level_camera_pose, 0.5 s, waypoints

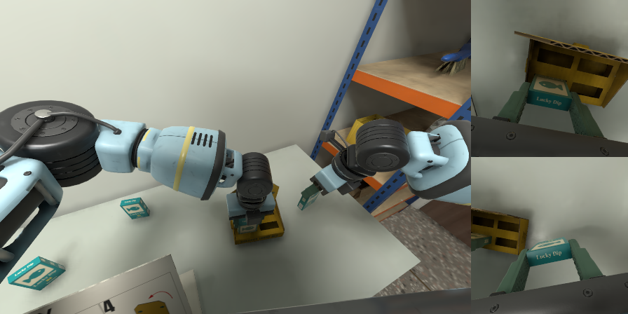R 220 391 280, -16 96 25, 85 0 53, 56. L 35 469 223, -1 100 2, 99 0 17, 56. Base. Camera 560, 0 69 72, 100 0 0
R555598320484596525585500553056 L509617306499600502599500517056 B500500500

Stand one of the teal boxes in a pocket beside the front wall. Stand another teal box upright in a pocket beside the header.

R555598320484596525585500553054 L509619306499600502599500517054
